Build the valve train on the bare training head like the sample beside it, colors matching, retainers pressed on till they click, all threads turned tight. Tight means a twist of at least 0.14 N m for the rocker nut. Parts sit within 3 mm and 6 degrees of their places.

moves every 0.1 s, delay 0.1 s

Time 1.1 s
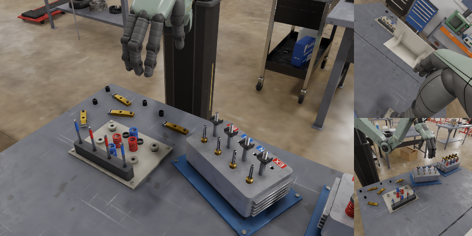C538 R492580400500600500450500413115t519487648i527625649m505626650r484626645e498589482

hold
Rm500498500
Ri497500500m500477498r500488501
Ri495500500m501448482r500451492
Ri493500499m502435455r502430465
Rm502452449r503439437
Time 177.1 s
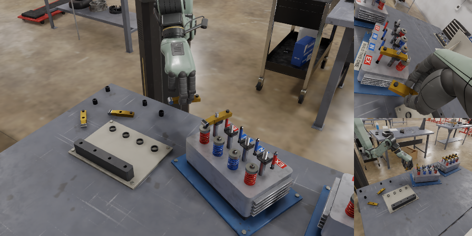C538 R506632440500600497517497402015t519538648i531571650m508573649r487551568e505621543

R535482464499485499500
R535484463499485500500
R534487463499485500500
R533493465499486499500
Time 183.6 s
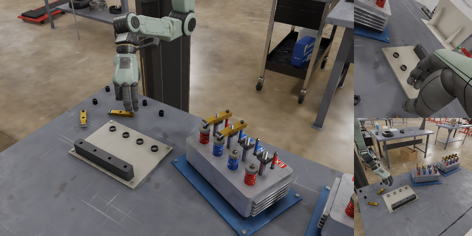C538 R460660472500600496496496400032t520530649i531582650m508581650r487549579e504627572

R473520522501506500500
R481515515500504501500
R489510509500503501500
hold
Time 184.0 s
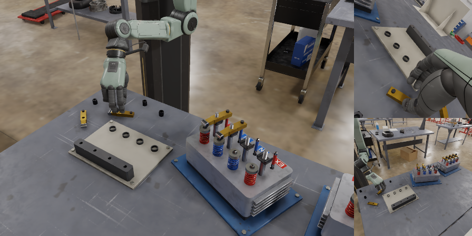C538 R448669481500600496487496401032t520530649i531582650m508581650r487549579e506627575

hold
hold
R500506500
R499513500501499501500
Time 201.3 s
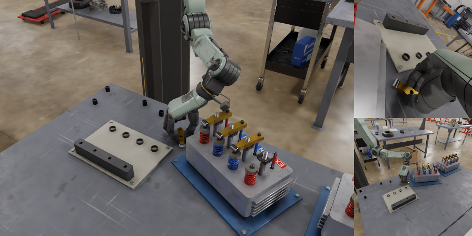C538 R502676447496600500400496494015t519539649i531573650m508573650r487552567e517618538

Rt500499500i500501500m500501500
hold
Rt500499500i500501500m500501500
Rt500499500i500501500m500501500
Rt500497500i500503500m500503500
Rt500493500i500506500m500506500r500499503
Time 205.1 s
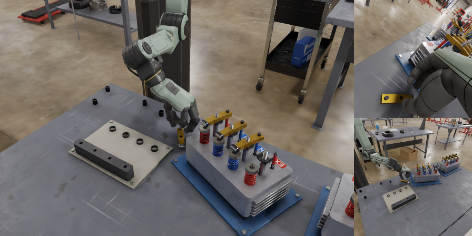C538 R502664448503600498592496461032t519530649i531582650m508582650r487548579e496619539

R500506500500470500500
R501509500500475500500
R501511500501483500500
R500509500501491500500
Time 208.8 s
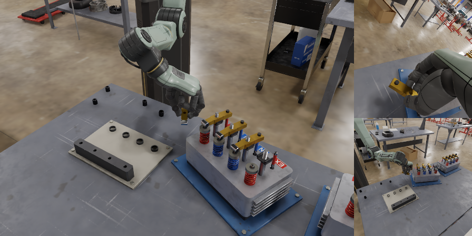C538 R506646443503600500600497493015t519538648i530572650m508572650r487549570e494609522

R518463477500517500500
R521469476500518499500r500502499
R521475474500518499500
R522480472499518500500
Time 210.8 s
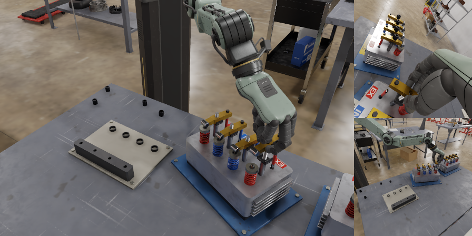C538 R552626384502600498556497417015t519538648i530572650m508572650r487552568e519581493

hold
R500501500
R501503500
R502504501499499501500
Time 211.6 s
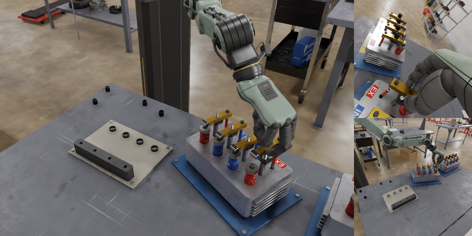C538 R552629384501600496557496418015t519538648i530572650m508572650r487552568e519582493

R500506501
R500505500i499493498
R500505500
R500505500
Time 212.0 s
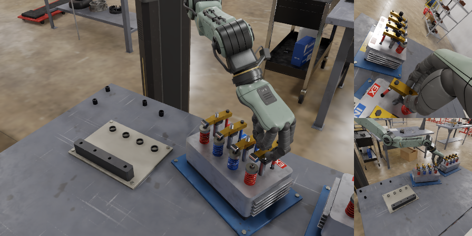C538 R552631384501600496557496418015t519538648i530572650m508572650r487552568e519582494

R500505500
R500505500
R500505500
R500504500
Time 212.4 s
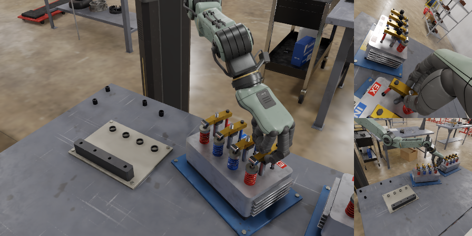C538 R552634384501600496557496418015t519538648i530572650m508572650r487552568e519582494

hold
hold
Rt500508498i500496499m500496499
Rt500501500i500499500m500499500
Rt500499500i500501500m500501500
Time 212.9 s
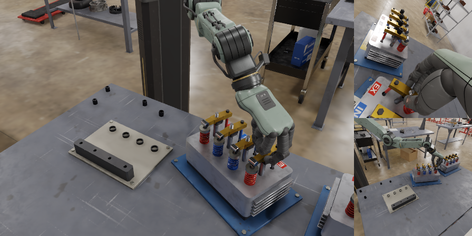C538 R552634384501600496557496418015t519537648i531572650m508572650r487552568e519582494

hold
Rt500500499i500501500m500502500
Rt500500499i500502500m500502500
Rt500496500i500505500m500505500
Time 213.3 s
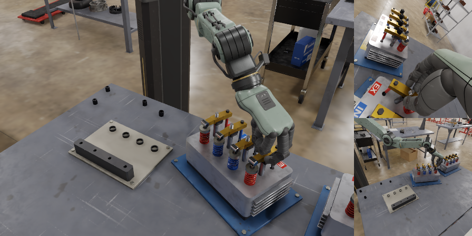C538 R552635384501600496557496418019t519535648i531573650m508573650r487552568e519582494

Rt500493500i500508500m500508500r500498505
Rt500495501r500499506
Rr500499506
Rt500501500r500499506
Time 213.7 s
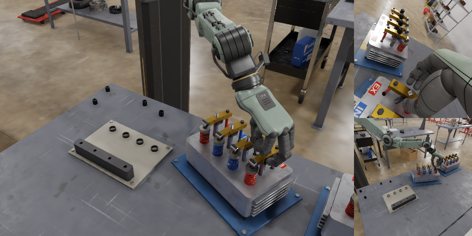C538 R552635384501600496557496418031t519530648i531580650m508580650r487550572e519582494

Rr500498505
R500497501r500498505
R500490501
R500484500
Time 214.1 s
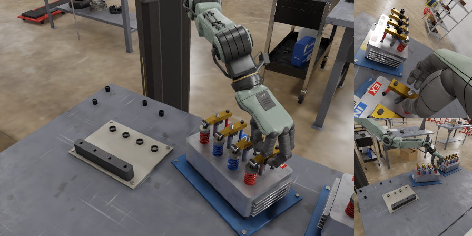C538 R552634384501600496557496418032t519531648i531581650m508581650r487549578e519582494

R500482500
R500486500
R500493500
hold
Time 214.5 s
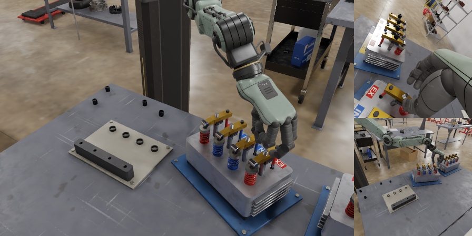C538 R552627384501600496557496418032t519531648i531581650m508581650r487548580e519582493

hold
hold
Rt500496501i499506501m499497498
Rt500484503i497519503m498483486
Rt500469502i496533502m498472464
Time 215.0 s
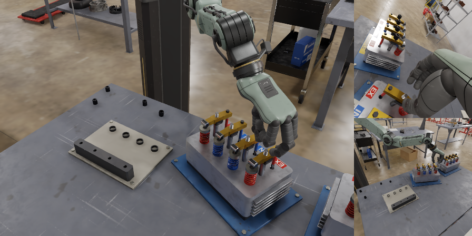C538 R552627384501600496557496418034t519529649i530585651m508580648r487548580e519581493

Rt500463499i492534498m500477455
Rt500471496i493524495m501489462
Ri493512496m501498475
hold
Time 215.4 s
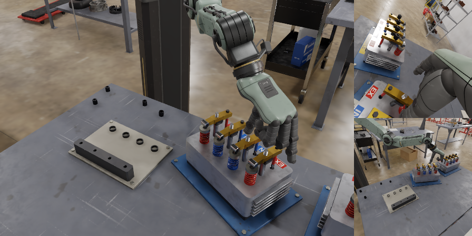C538 R552627384501600496557496418078t519490648i522621650m507553599r487548580e519581493

Rm500500493
hold
R499500501t500506501i500498500
R496498506t500510501i500495501
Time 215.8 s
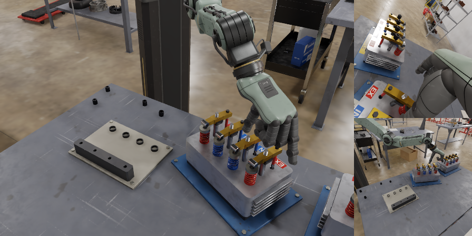C538 R552627384501600496557496418083t519487647i519625648m507553590r487548580e519581493

R491497513500501500500t500512501i500492501
R484497523500502500500t500511500i500491501
R479497530501502500500t500511500i500490501
R475498535501502500500t500511500i500490500
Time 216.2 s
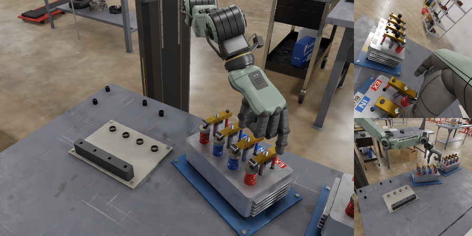C538 R547626392501600496555496417063t519501648i520615650m507553589r487548580e517589498

R473498538501503500500t500511500i500489500
R472499540501503500500t500511500i500489500
R470499541501503500500t500511500i500489500
R470499542501503500500t500510500i500489500
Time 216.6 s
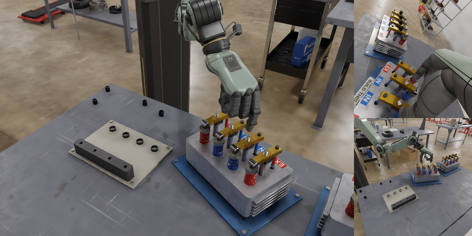C538 R535625409501600495551495414043t519515648i520601650m507553589r487548580e512603511

R470499543502502500500t500509500i500489500
R470499543502502500500t500509500i500489500
R470500542502503501500t500509500i500489500
R470501542502503501500t500504500i500493500
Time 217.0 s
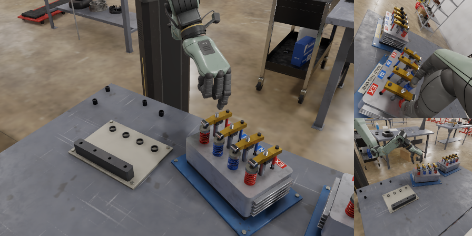C538 R522624428502600495548495412025t519526649i520588650m508553589r487548580e506613526

R470501542501503500500r500500499
R470503542501503500500t500498500r500501500
R469506542502503500500t500502500i500496500
R470510541502502500500t500501500i500497500
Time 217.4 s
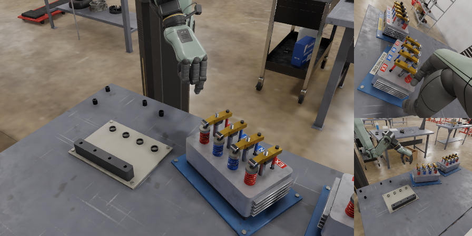C538 R509625447501600495543495410021t519528649i520583650m508553589r487549579e503620540

R471514540501502500500t501508499i501492499m500500498r500500498
R472518539501503500500t500502500i500498500m500500501r500499500
R473523538501503500500t500502500i500497500m500500501
R475529534501502500500t501506499i501494499m500500499r500500499
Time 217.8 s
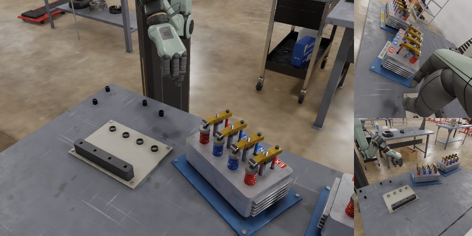C538 R496631464502600496539495408013t520533648i521578650m508552589r487548579e502625557

R478535530501502501500t500500501i500501500m500500501r500500501
R482541526501502501500t500499500m500500501
R485545520r500500501
R489546515
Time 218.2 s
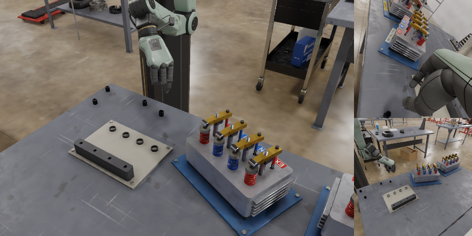C538 R487648477502600496537496407013t520533649i521578650m508552590r487548580e506627573

R493546510500501501500
R497540505
R499529502
R499516501
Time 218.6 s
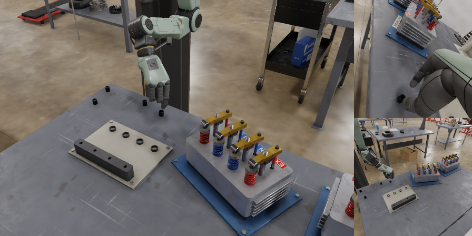C538 R484666481501600497536496407014t520533648i521579650m508552590r487548580e511627581

R500506501500500500500
R500501500
hold
hold
R500503500500503500500
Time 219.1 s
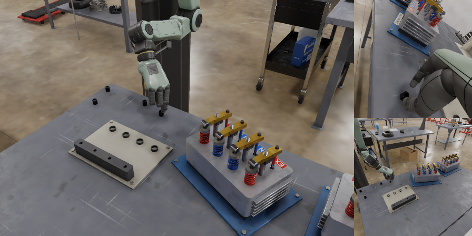C538 R484669481501600497536496407014t520533648i521579650m508552590r487548580e511627582

R500507499500505500500
R500511500501504500500
R500512500
R500510500500501500500
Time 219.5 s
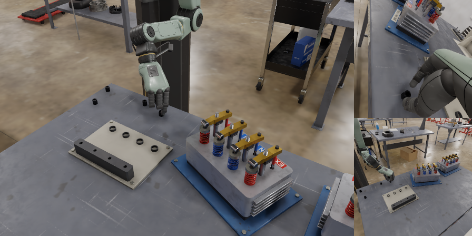C538 R484672481501600497531497405014t520533648i521579650m508552590r487548580e512627583

R500508500
R500504500
hold
hold
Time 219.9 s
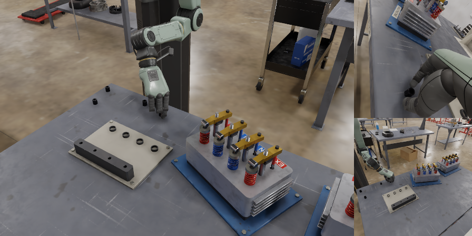C538 R484676481501600497530497405014t520533648i521579650m508552590r487548580e512627584

Rt500503500i500497500
Rt500504500i500496500
Ri500495500
Rt500503500i501495500
Rt500503500i501495500
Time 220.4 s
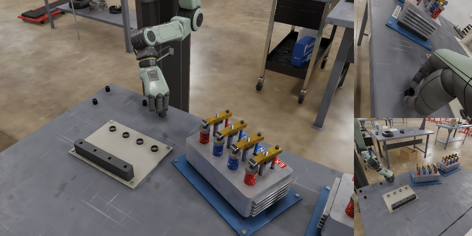C538 R484675481501600497530497405008t520536648i521575650m508552590r487548580e512627584

Ri501495500
Rt500503500i500495500
Rt500501500i500498499m500500499
Rt500505499i500495498m500500497r500500498
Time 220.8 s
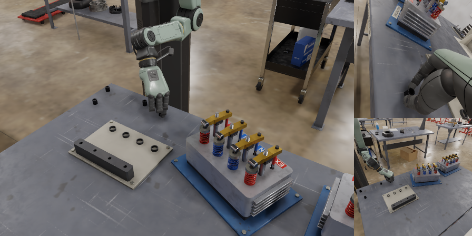C538 R484675481501600497530497405005t520538649i521571651m508552590r487548580e512627584

Rt500509497i501492497m500499496r500500496
R500496500t501510497m500500496
R501489500t501510497i501491497m500500496r500500496
R503478496m500500496r500500497
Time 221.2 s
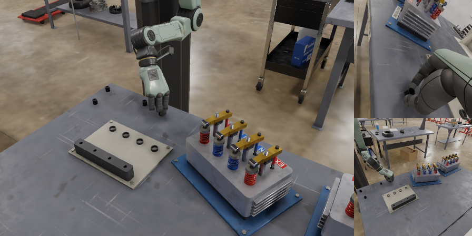C538 R484674481501600497530497405003t519539648i521570650m508552586r487548576e512627584

R506468491500498500500t501509498m500500496r500500497
R510462485500495500500m500500496r500501497
R515461478500494500500
R519464473500493500500m500500496r500501497
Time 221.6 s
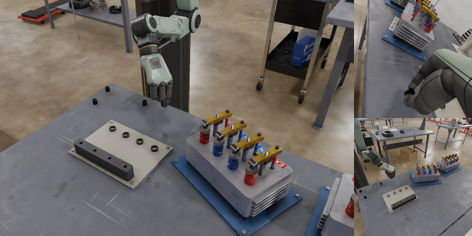C538 R488660476501600497535497406003t519539648i521570650m508553581r487549572e510627580

R522467469500492500500
R524469467500491499500m500500497r500501497
R525472465500490499500m500501498
R526475464500490499500
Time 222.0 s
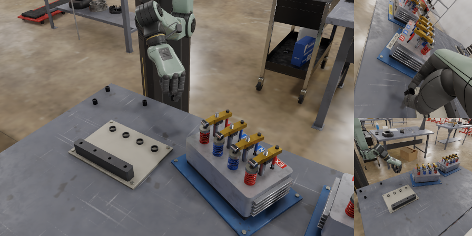C538 R498645462501600497546497412003t519539648i521570650m508553577r487550569e504626564

R526476464500491499500m500501499r499501499
R526477463500490499500
R526478463499490500500
R527479463499490500500
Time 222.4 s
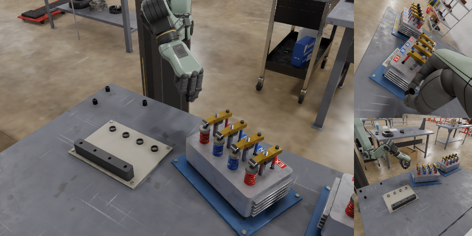C538 R509635445502600498560497420004t519539648i521570650m508554576r486551568e501621544

R527480462499490499500
R526482463499490499500
R525486465499491499500
R520492471499493500500
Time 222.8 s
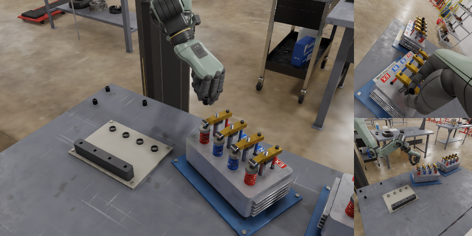C538 R521627429502600498571497430004t519539648i521570650m508554576r486551568e502612525

R514499481499495500500
R507503491
R502502497
hold
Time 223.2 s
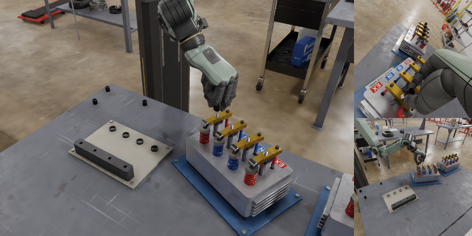C538 R526626421502600498575497434004t519539648i521570650m508554576r486551568e504606516

hold
hold
R500501500
R500503501501500500500
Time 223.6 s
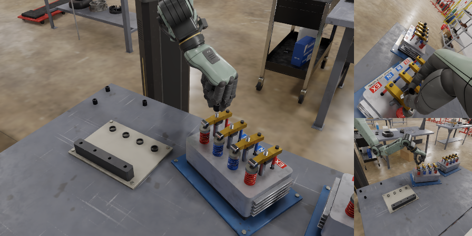C538 R526626421502600497575496434004t519539648i521570650m508554576r486551568e504607516

R500504501
R501505500501500499500
R501505500
R500505500
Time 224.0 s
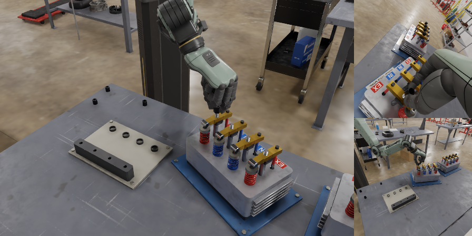C538 R526628421503600499575497434004t519539648i521570650m508554576r486551568e504607517

R500504500
R500504500
R500503500
hold
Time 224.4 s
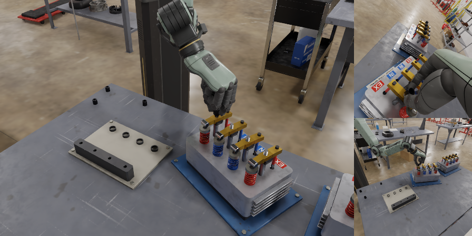C538 R526630421503600499575497434004t519539648i521570650m508554576r486551568e504607517

hold
R500500501500508500500
R500500501500518500500
R500500501500528501500
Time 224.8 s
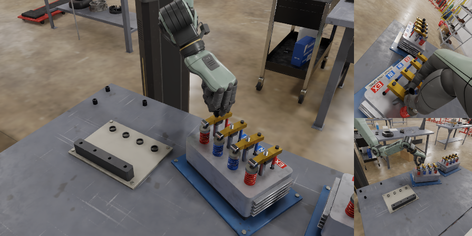C538 R526630421503600499569497428004t519539648i521570650m508554576r486551568e504608518

R500501501500535501500t503509498
R500500501500538500500
R500500501500538500500
R500501501500537501500
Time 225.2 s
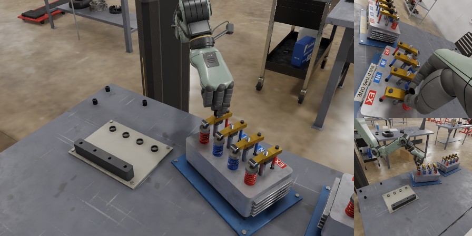C538 R526630422503600498523497403004t519540648i521571650m508554576r486551568e510613526

R501501501500537501500
R501501501500538501500
R501501501500538501500
R501500500500535501500
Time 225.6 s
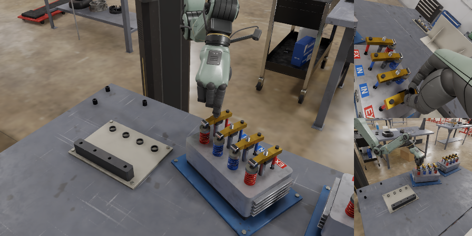C538 R526630422501600497466497406004t520540648i521571650m508554576r486551568e517614529

R501500500500528501500
R501500500501519501500
R501500500
hold
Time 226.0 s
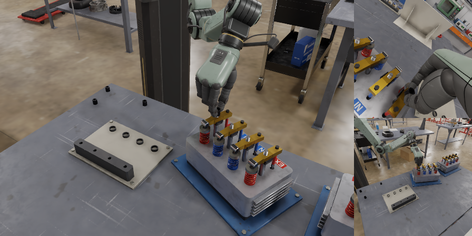C538 R526630422499600497435497424004t519539648i521571650m508554576r486551568e523611525

R501500500500500500500
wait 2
Rt501504499i501496499m500500501r500500501
Rt500496500i500504500m500500503r500499502
Rt499495500i502505500r500499503
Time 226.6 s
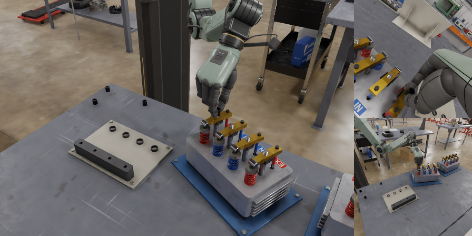C538 R526630422499600497435497424004t519539648i521571650m508554577r486551568e523611525

Rt494497500i505502500m500500503r500499503
Rt489502500i510498500m500500503r500500503
Rt487507500i512494500
Rt491508500i509493500m500500502r500500502
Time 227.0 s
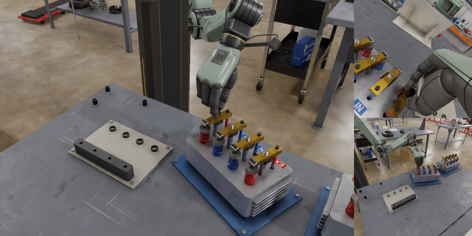C538 R527630422499600497435497424008t511537648i529573650m508554581r486550572e523611524

Rt498508500i503493499m500500502
Rt504509499i497491498
Rt508509499i495490498r500500501
Rt509506500i496494499m500500501
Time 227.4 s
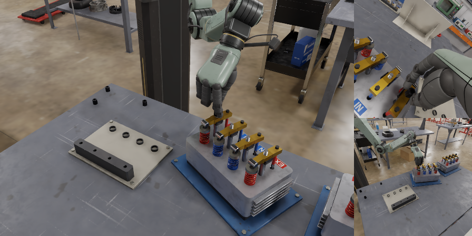C538 R526630422499600497435497424000t506545648i534564649m508554583r486550573e523611524

R500500500i496496499
Rt509505499i496496498
Rt509505498i496496497r500500501
Rt510505498i495495497
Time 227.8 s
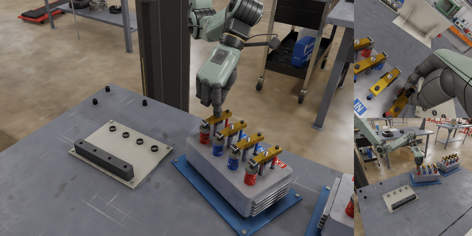C538 R526630422499600497435497424000t509543649i531566650m508554584r486550574e523611525

Rt510506498i494495497
Rt510507497i494494497m500500501
Rt509508497
Rt508509497
